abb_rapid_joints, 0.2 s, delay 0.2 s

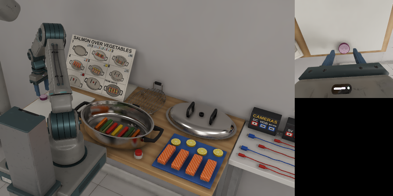R joints -38 41 16 94 -15 48 -26, 415 418 59, 0 -1 -100, -100 5 0, 59. Torso joints 560. Base. Camera -764 -697 1067, 77 32 -56, 41 -91 4
MoveAbsJ [-38.3,40.9,16.4,94.1,-15.0,47.6,-25.7], vmax, fine, tool0;
g_MoveTo 59.0;
Set_torso [560.0];
Set_base [0.0,0.0,0.0];

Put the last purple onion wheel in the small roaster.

MoveAbsJ [-39.1,44.2,15.4,94.7,-16.1,43.7,-24.7], vmax, fine, tool0;
